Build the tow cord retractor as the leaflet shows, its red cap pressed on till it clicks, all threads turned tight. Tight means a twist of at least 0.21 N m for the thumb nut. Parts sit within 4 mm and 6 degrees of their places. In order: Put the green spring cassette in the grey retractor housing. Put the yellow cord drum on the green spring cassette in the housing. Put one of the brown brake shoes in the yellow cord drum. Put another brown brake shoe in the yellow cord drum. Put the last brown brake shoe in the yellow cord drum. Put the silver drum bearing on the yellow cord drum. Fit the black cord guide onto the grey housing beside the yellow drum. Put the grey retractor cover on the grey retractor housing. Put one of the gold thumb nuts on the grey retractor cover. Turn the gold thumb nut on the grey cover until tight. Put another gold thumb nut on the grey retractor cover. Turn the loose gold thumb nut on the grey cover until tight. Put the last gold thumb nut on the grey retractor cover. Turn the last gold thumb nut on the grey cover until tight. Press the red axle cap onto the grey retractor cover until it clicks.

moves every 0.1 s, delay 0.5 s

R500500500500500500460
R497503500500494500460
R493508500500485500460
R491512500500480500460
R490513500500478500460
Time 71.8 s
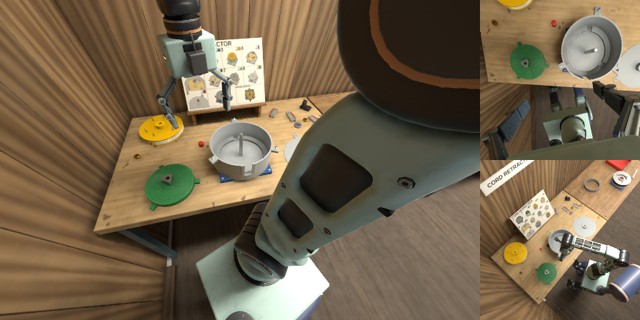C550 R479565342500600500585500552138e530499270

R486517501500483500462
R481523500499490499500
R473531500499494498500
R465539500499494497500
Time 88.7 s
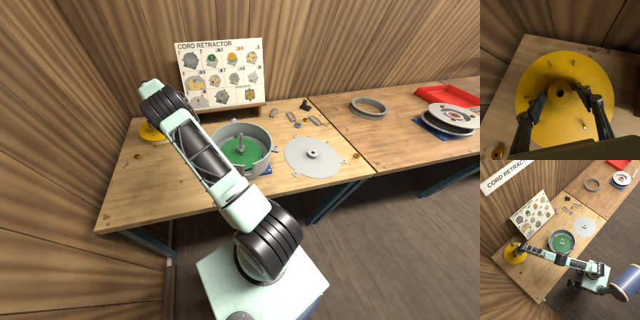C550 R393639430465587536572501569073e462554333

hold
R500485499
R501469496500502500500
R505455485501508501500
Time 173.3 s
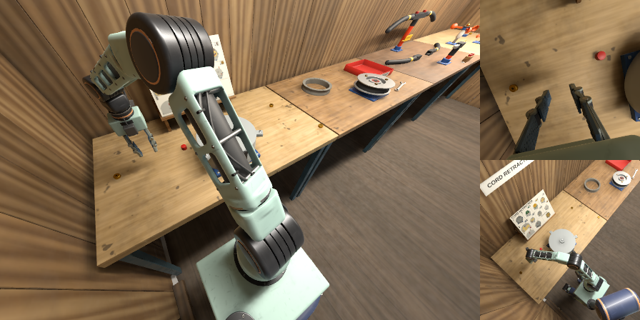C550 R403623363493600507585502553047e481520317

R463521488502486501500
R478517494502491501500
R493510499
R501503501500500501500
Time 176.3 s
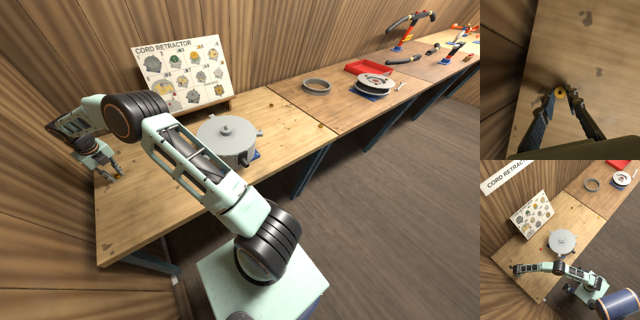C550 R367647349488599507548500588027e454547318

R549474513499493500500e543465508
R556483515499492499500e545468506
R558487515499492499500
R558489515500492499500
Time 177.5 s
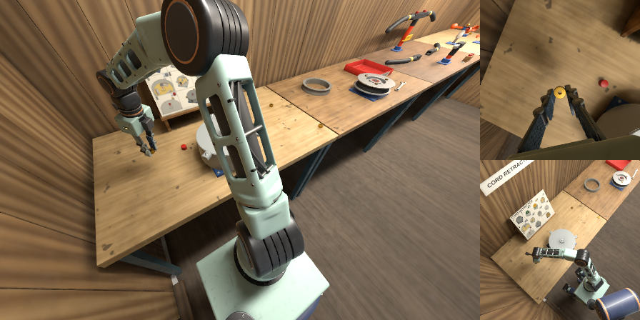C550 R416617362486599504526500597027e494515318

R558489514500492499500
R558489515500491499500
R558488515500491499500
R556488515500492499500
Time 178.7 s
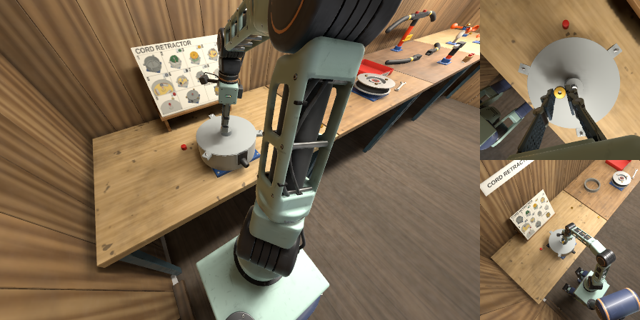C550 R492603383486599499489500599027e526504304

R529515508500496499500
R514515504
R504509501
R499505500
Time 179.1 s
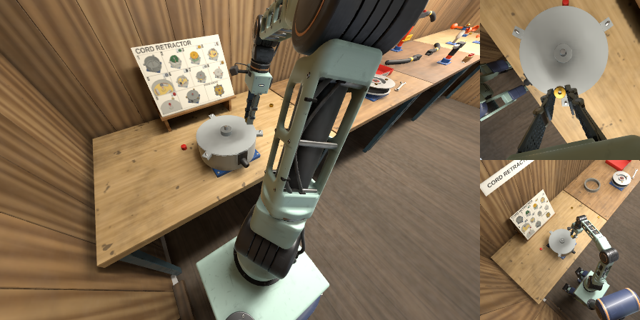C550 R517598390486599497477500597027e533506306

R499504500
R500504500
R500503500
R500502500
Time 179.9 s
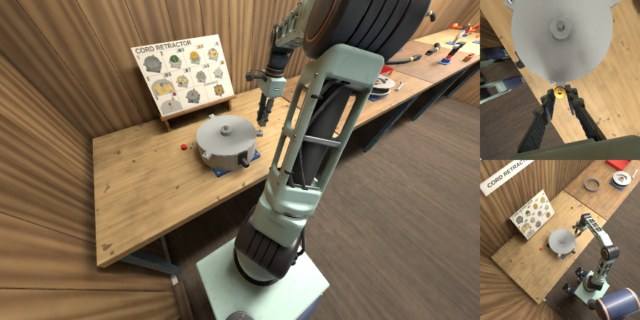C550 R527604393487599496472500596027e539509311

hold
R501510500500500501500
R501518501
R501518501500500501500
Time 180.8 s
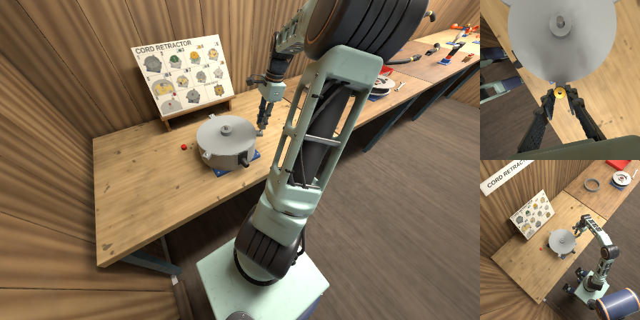C550 R527609393486599496472500596027e540510312

hold
hold
R500503501500500500519
hold
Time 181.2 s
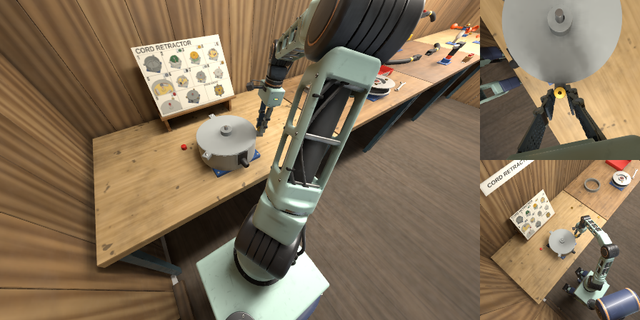C550 R527613393486599496472500596027e541511314

hold
hold
hold
hold
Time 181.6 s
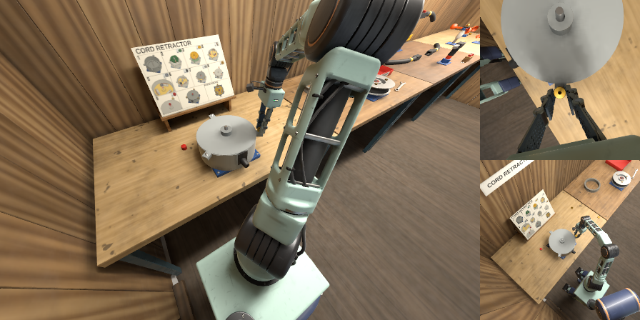C550 R528614393486599496472500596026e541511314

R500500500501500498500
R499500500502500494500
R498499499502500491500
R498499498502500490500
R499499499502500493500
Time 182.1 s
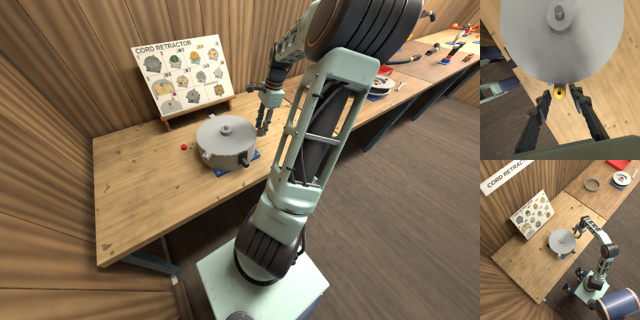C550 R528615393486599496472500596046e541512314

R499500499501500497500
hold
hold
R500500500500500500472
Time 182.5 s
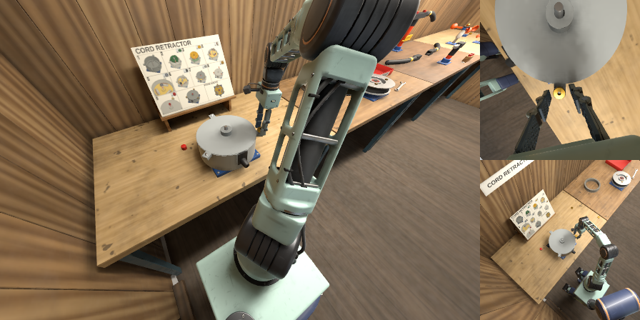C550 R527615393493600498472500596046e538510313

hold
hold
hold
hold
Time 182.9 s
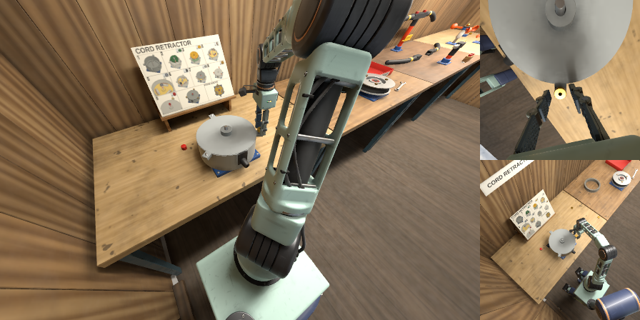C550 R527615392500600500472500596046e535509312

hold
hold
R500501500
R500502500
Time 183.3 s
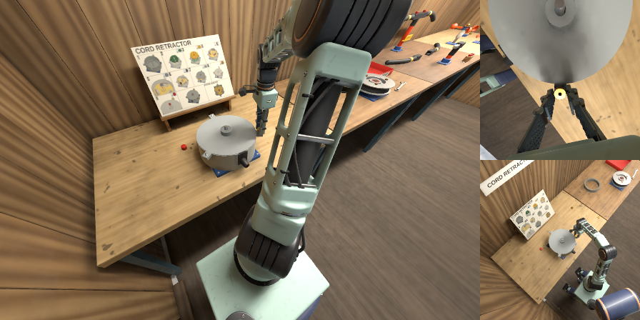C550 R527615392500600500472500596027e535509312

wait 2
R500503500500525500500
R500503500500550500500
R500503500500559500500e492499500
R500502500500561500500
R500502500500561500500
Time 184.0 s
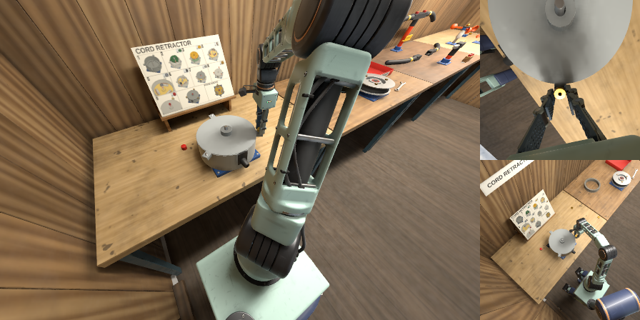C550 R527615393500600500472500596026e535509312

R500502500501561500500
R500502500501561500500
R500502500500560500500
R500502500500561500500
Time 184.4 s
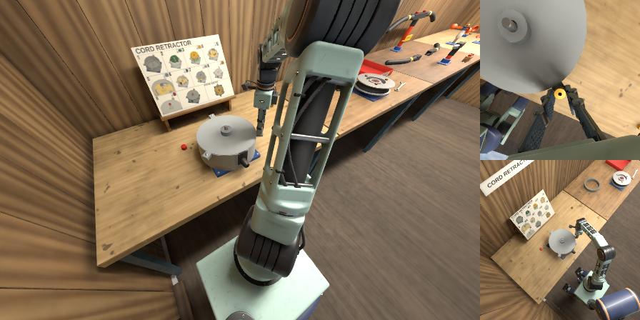C550 R527615393500600500540500592026e533509312

R500502500500561500500
R500502500500562500500
R500502500500561500500
R499502500500560500500e494500501
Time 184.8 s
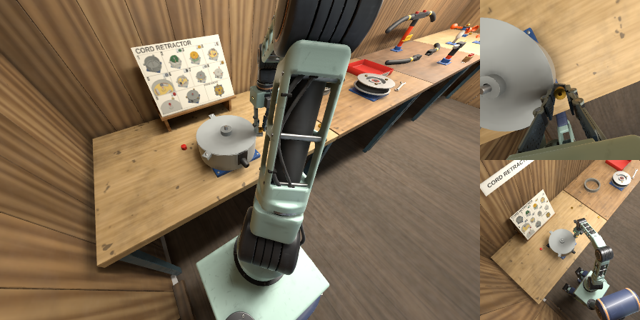C550 R527615393500600500596500526026e528508312

R499502500500560500500
R499502500500560500500
R499502500500562500500
R499502500501562500500
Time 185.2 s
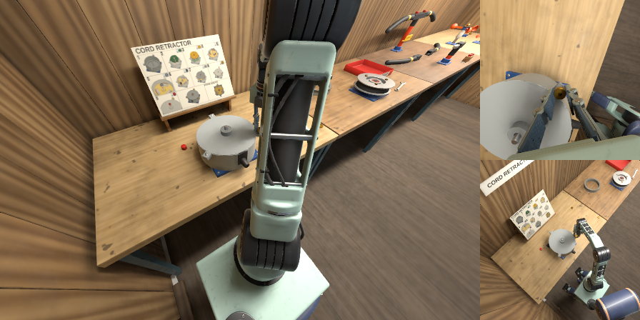C550 R527615393500600500580500440026e524508312

R499502500501560500500
R499502500500560500500
R499502500500561500500
R499502500500560500500
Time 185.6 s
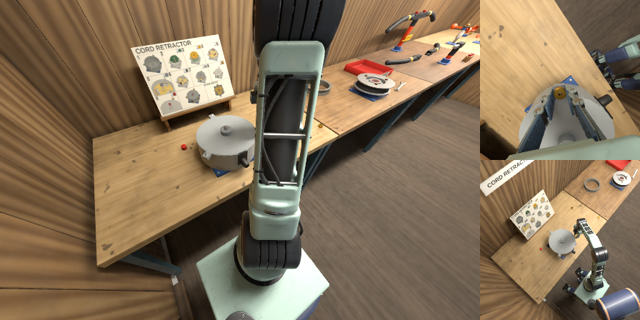C550 R527615393500600500503500400026e520508313

R499502500500557500500
R499502500500536500500
hold
hold
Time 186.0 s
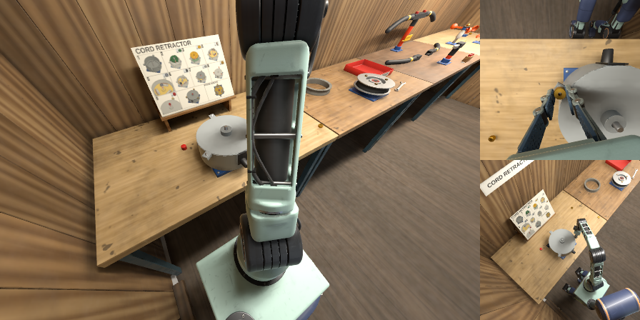C550 R527615393500600500424500435026e516508313

hold
R499502500500476500519
R499502500500451500500e512499499
R499502500500441500500
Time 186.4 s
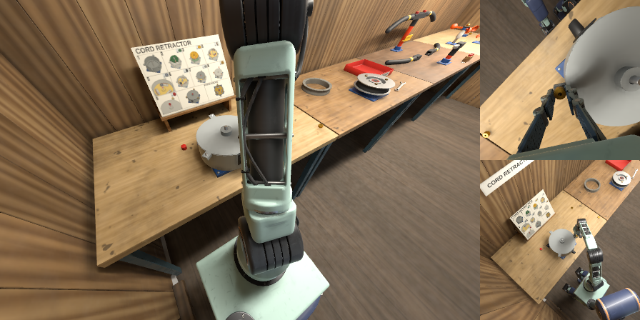C550 R527615393500600500400500495026e512509314

R501499500500440500500
R500499500500439500500
R500499500500440500500
R500500500500440500500
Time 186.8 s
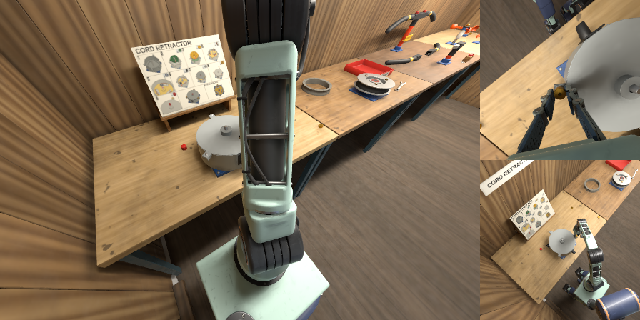C550 R527615393500600500404500471030e513509313

R500500500499440500500
R501500500499440500500
R500500501500441500500
R500499500500441500500
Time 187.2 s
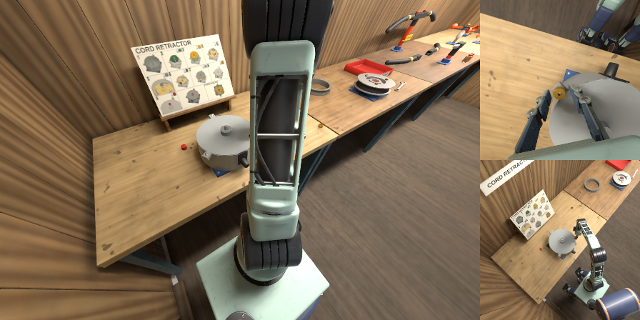C550 R527615392500600500463500407045e518508313

R500499500500439500500e512500499
R501500500499440500500
R501500500499439500500
R499500501500440500500
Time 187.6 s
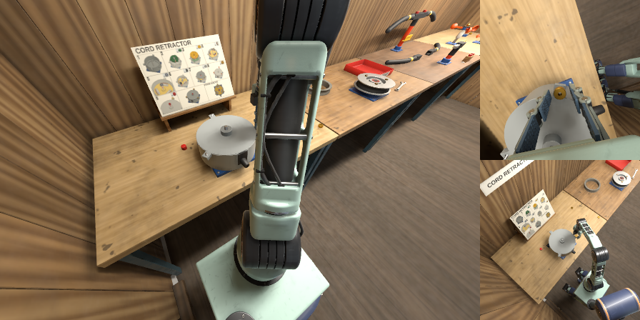C550 R527615392500600500550500413045e521508313

R500499500500440500500
R500500500500441500500
R500500500500440500500
R500500500499439500500e513502500
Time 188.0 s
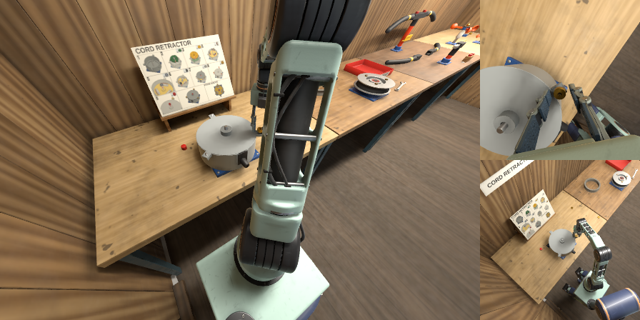C550 R527615392500600500599500485045e525508312

R501500500499441500500
R501500500500440500500
R500500500500443500472
R500499500500465500500
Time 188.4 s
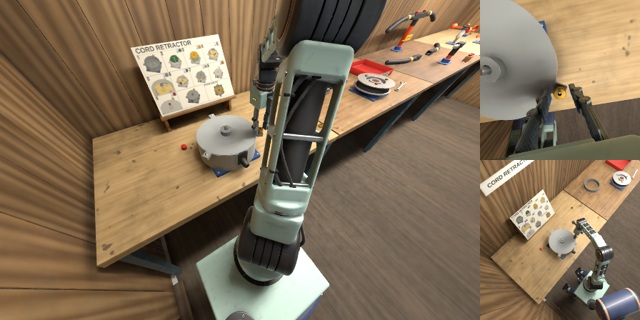C550 R527615393500600500573500569045e529508312

R500500500500487500500
hold
hold
hold
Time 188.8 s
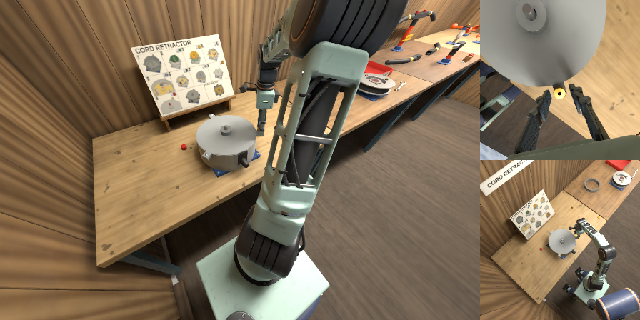C550 R527614393500600500493500600045e534509312

R500500500500505500500
R499500500500524500500
R499500500500545500500
R499500500500555500500
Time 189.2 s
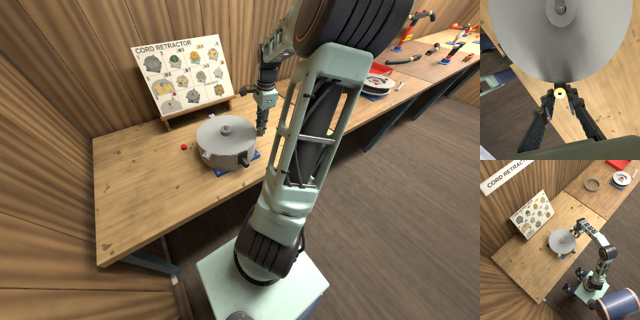C550 R527614393500600500471500596027e536509312

R499500501500557500500
R499500501501557500500
R499500501501558500500
R499500501501556500500
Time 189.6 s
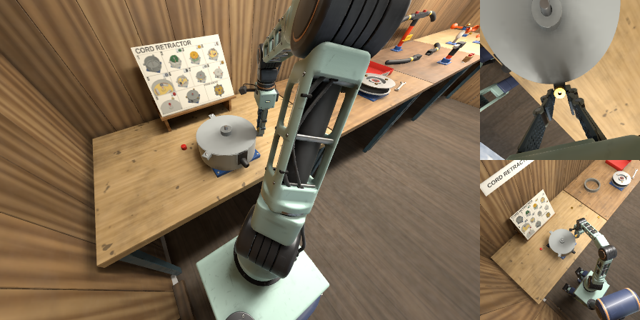C550 R527614393500600500495500600027e535509312

R500500501501556500500
R500500501501557500500e495499500
R500500502501558500500
R500500502501557500500
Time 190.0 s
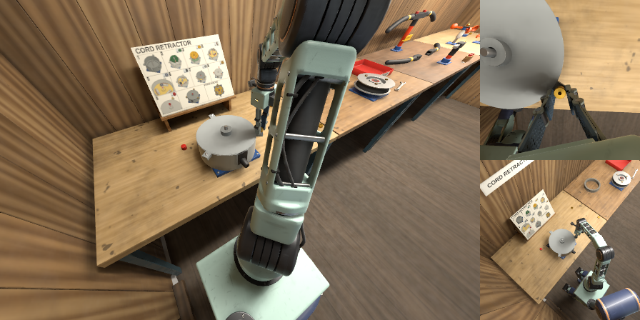C550 R527614392500600500573500569027e530508312

R500500502500557500500
R500500501501556500500
R500500501501557499500
R501500501500557499500
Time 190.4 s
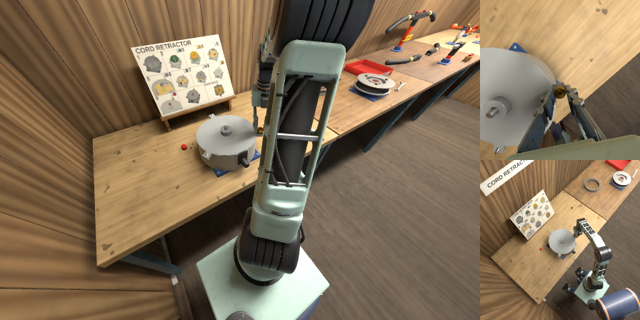C550 R527615392500600500600500490027e527508312

R501500501500558500500
R501500501500558500500
R501500500500557500500
R501500500500558500500
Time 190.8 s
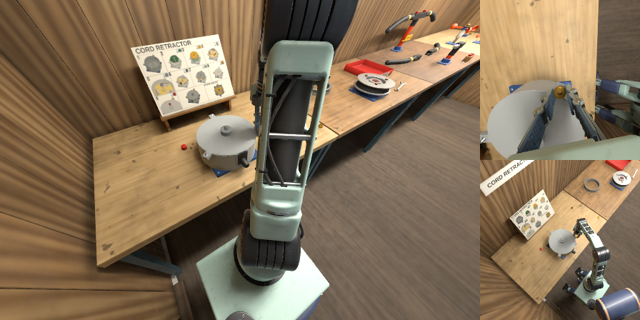C550 R527615392500600500559500419027e523508312

R501500500500558500500
R500500500500557499500
R500500500500552499500e494501500
R500500499500533500500
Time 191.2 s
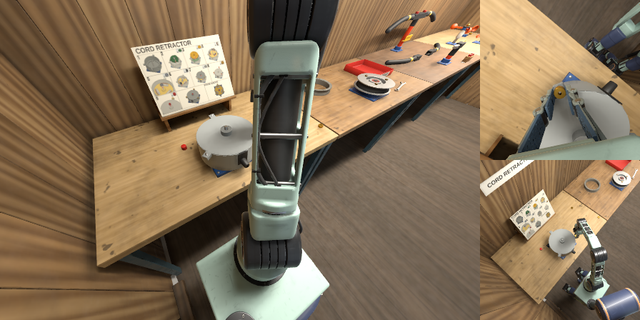C550 R527615393500600500477500403027e519508313

hold
hold
R500500499500500500500
R500500499500496500519
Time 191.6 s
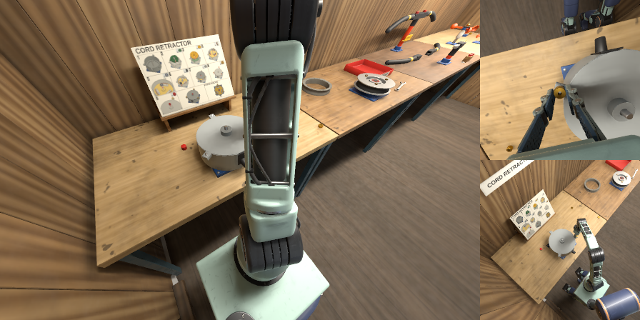C550 R527615393500600500412500453027e515508313

R500500499500475500500
R500500500500452500500
R500500501500442500500
R500500501500440500500
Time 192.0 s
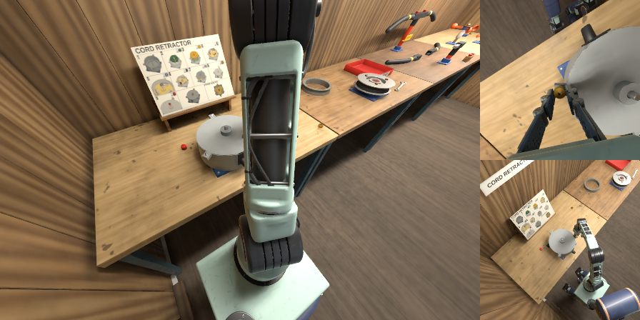C550 R527615393500600500404500471027e514508313

R500499500500440500500
R500499500500439500500
R500500500500441500500
R500500500500440500500
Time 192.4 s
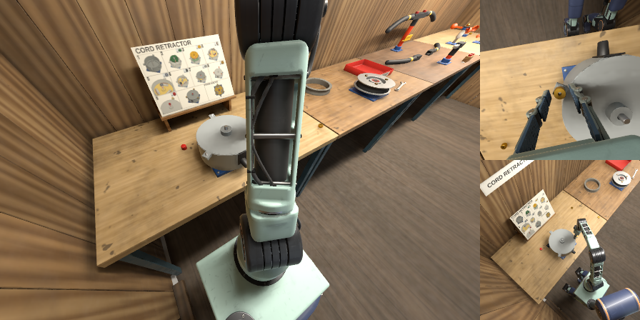C550 R527615393500600500428500431046e516508313

R500500500500441500500
R500500500500439500500e512500499
R500500500500440500500
R501500500500440500500
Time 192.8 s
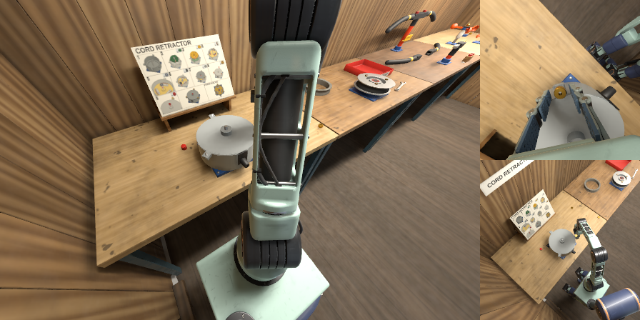C550 R527615393500600500510500400046e519508313

R500500500500440500500
R500500500499440499500
R501500500499440499500
R500500500500440500500
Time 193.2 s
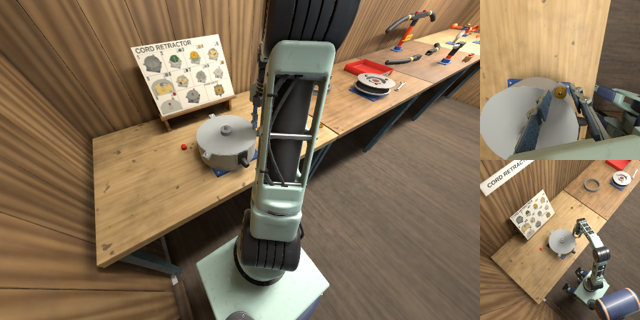C550 R527614393500600500584500446046e523508312

R500500500500439500500e513501500
R500500500499439500500
R501500500499441500500
R500500500500441500500
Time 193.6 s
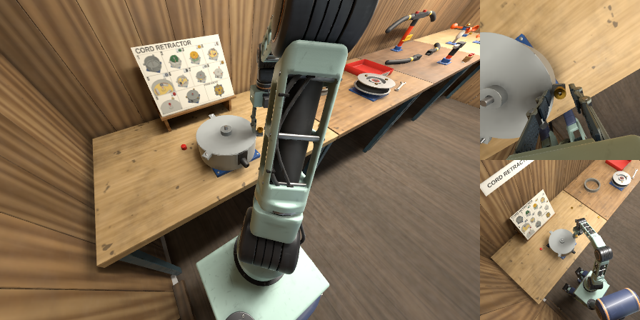C550 R527614393500600500595500531046e527508312

R500500500500440500500
R500500500499444500472
R500500500499466500500
R500500500500488500500
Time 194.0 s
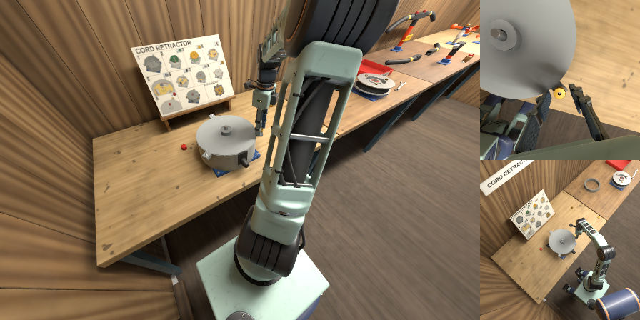C550 R527615393500600500534500594046e532509312

hold
hold
hold
R500500500500505500500
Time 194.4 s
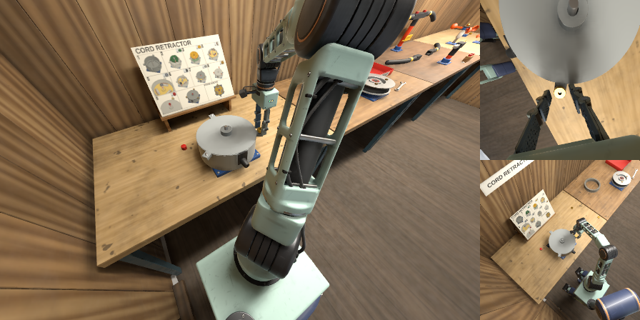C550 R527614393500600500453500588040e536509312

R500500500500525500500
R500500500501547500500
R500500501501558500500
R499500501501560500500
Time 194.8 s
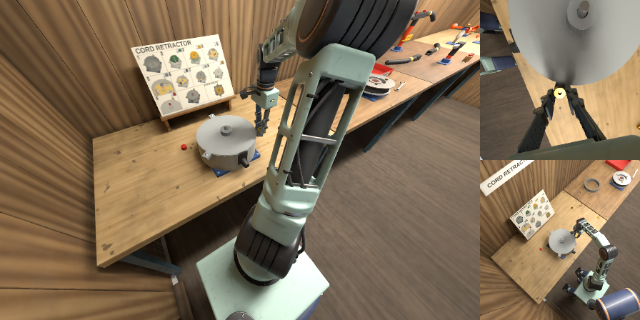C550 R527614393500600500449500586026e537509312

R499500501501560500500
R499500501501560500500
R499500501501560500500e493499500
R500500501501560500500
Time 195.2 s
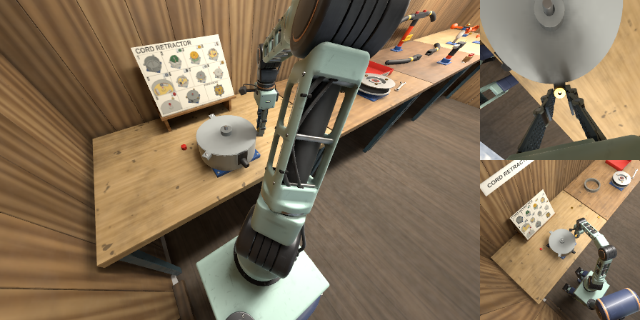C550 R527615393500600500494500600026e535509312

R500500502501560500500
R500500502501560500500
R500500502501560500500
R500500501500561500500
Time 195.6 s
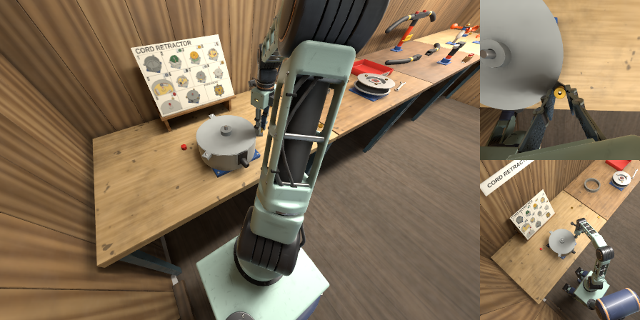C550 R527615392500600500575500566026e530508312

R500500500500560500500
R500500500500560500500
R500500501500559500504
R499500501501559500500
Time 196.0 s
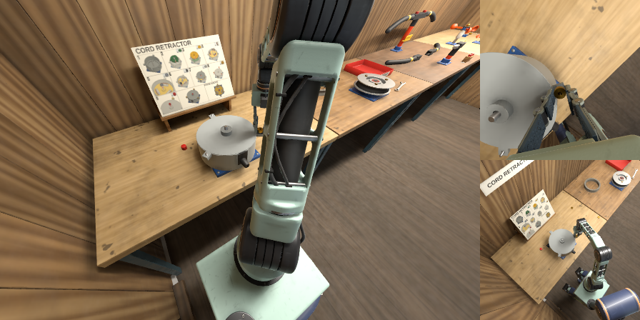C550 R527615393500600500599500483025e526508312

R499500501501559500500
R499500501500560500500
R499500501500559500500e494500500
R499500501501559500500
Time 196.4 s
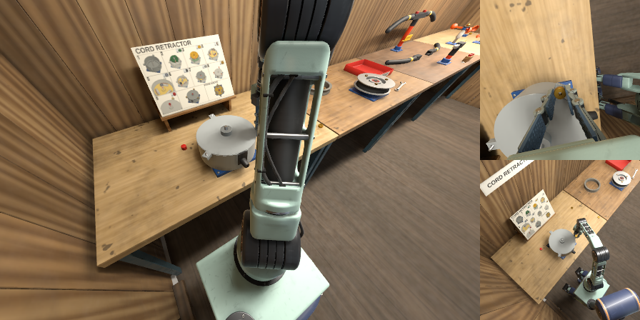C550 R527615393500600500548500412025e522508313

R499500501501560500500
R499500501500555500500
R499500501500535500500
hold
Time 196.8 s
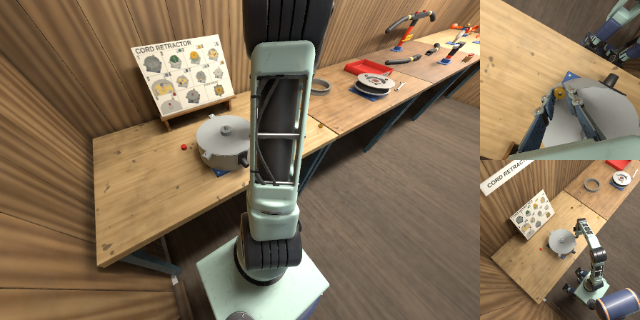C550 R527615393500600499461499408025e518508313

hold
hold
R499500501500475500521
R499500501500450500500
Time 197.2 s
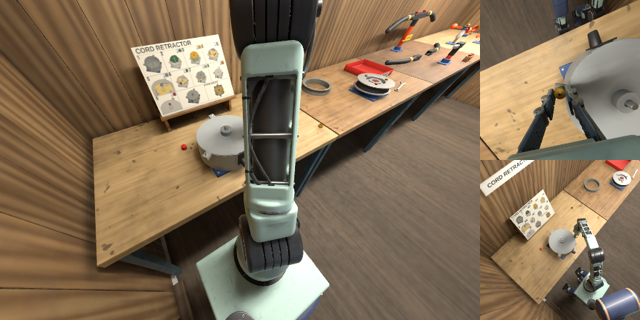C550 R527615393500600500406500465025e515508313

R500500501500439500500
R500500500500439500500
R500500499500440500500
R500500499500440500500
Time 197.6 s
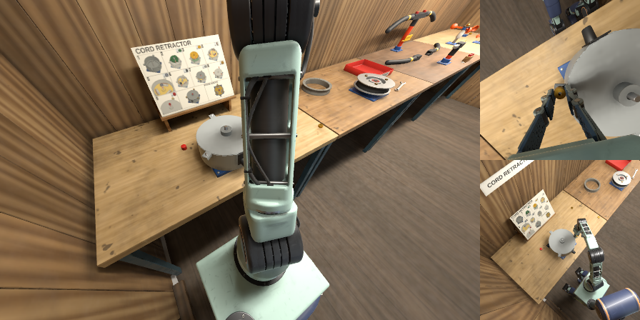C550 R527615393500600500406500467025e514509314

R501500500500439500500e513499498
R501500500500439500500
R501500500500440500500
R499500500500440500500
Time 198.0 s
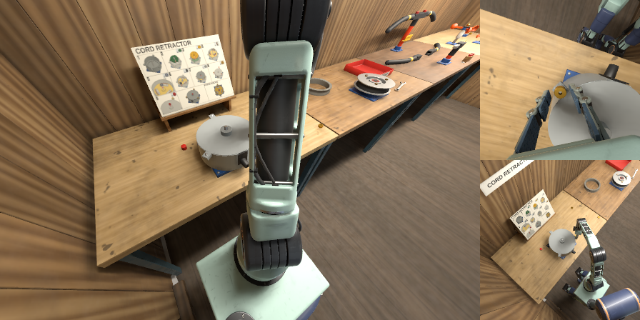C550 R527615393500600500466500406046e517508313

R499500500500440500500
R500500500499441500500
R501500500499441500500
R501500500500440500500
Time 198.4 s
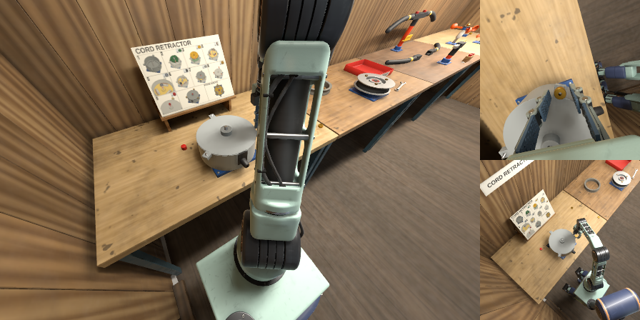C550 R527615393500600500553500415046e522508312

R500499500500439500500
R500499500500439500500
R500500500499441500500e513502500
R500501500499440500500
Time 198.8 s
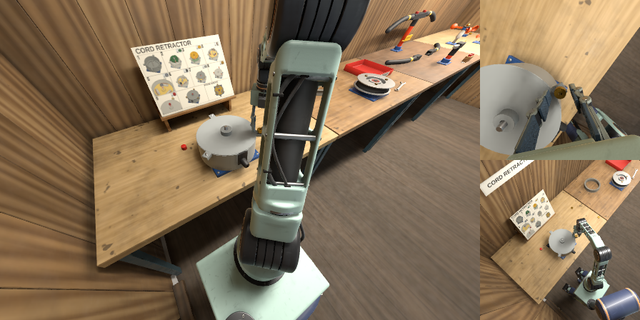C550 R527615393500600500599500488046e525508312

R501500500500440500500
R500500500500440500500
R500500499500440500500
R500500500500444500471
